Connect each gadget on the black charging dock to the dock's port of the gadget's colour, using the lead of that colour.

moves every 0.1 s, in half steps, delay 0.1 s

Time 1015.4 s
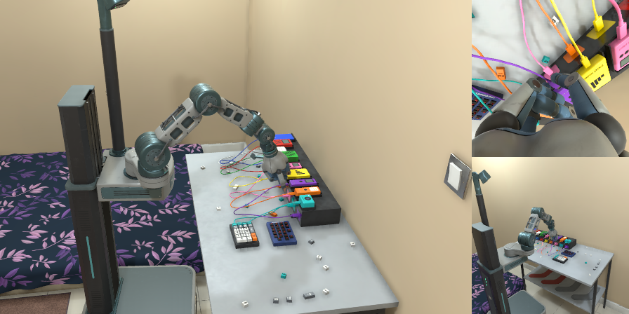C528 R554759682534593515592464518000t500521628i514500661m500481595r488500660e478656651

R508500503
R507500501
hold
hold
hold
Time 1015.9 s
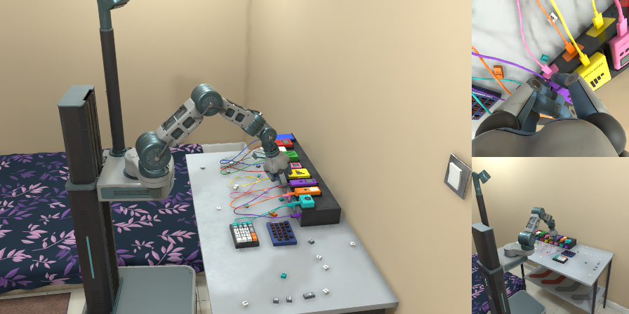C528 R555759682533593515592464518000t500521628i514500661m500481595r488500660e478657652

R504500500500500496500
R504502500502500490500
hold
hold
R509498500498500510500
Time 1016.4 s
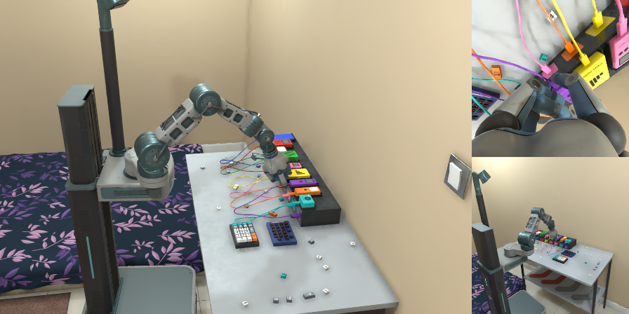C528 R555759682537592515590461518000t500521628i515500661m500481595r488500660e477656651

R512494501496500520500
hold
hold
R505500502502502490500
R504504500503502483500
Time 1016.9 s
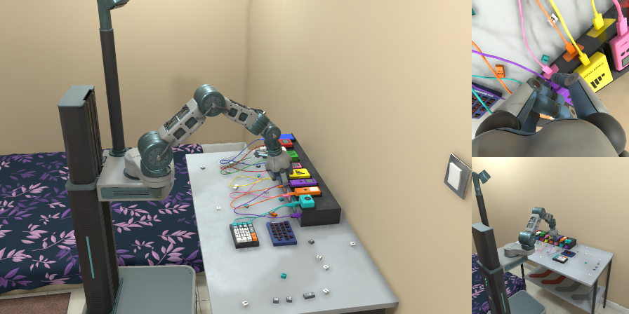C528 R556758682530594514593468518000t500521628i515500661m500481595r488500660e480657652

R504502500502500486500
hold
hold
hold
R509498500500500504500
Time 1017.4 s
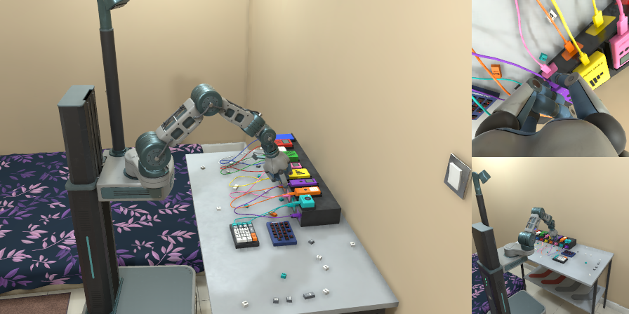C528 R556759682535592515591462518000t500521628i515500661m500481595r488500660e478656652

R512498501498500510500
R512498501
hold
R507500501502502495500
R509502500502502490500
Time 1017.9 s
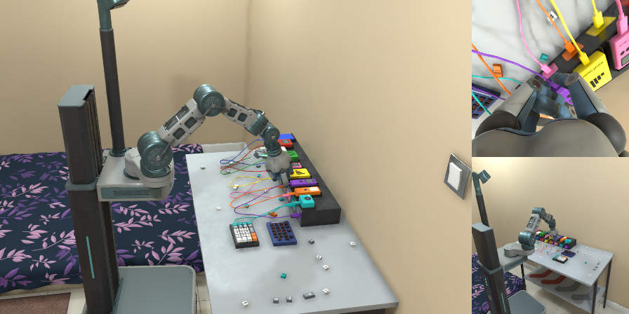C528 R557759682532594514592466518000t500521628i515500661m500481595r488500660e480657652

hold
hold
R511498500
R512498501500500500500
R512498501
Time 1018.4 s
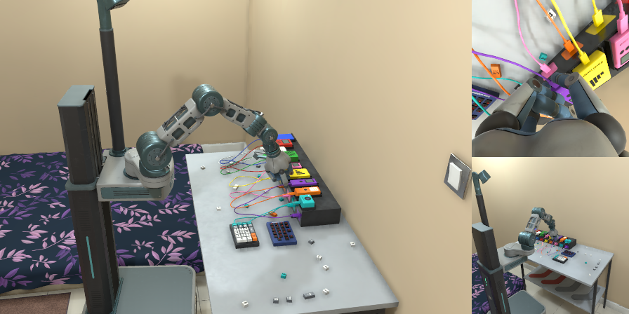C528 R557759682533593515592464518000t500521628i515500661m500481595r489500660e480657652

hold
R512498501
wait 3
R506498499
R502498499
R502498499
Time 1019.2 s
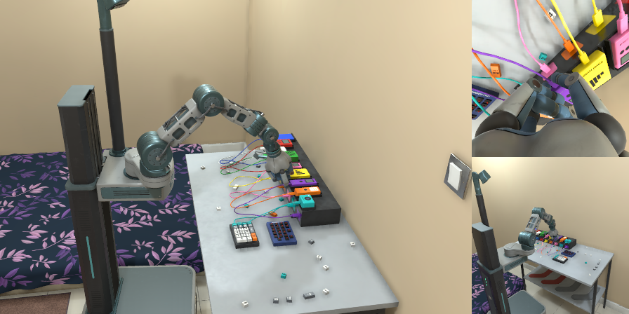C528 R557759682533593515592464518000t500521628i515500661m500481595r489500659e480657652

hold
hold
Ri509500500r491500500
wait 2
Ri509500500r493500500
Ri502500498r498500499
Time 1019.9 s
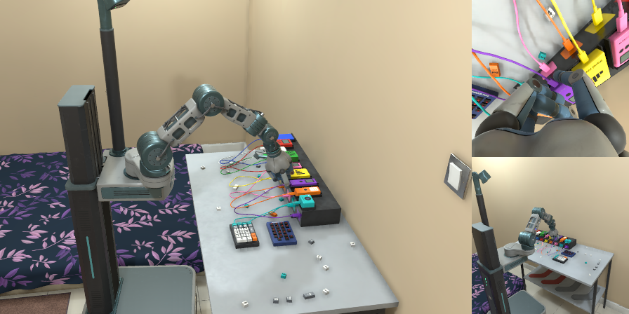C528 R557758682534593515591464518000t500521628i523500661m500481595r481500659e479657652

Ri498500498
Ri495500497r501500499
hold
Ri497500498r500500499
hold
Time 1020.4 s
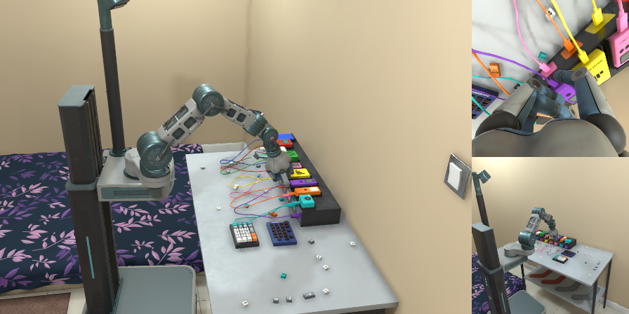C528 R557758682534593515591464518000t500521628i521500658m500481595r480500658e479657652

hold
R489504500499504487500
R481506502496508476500
R477506502494508472500
R483506501496506477500e466502513
R491506500499502487500
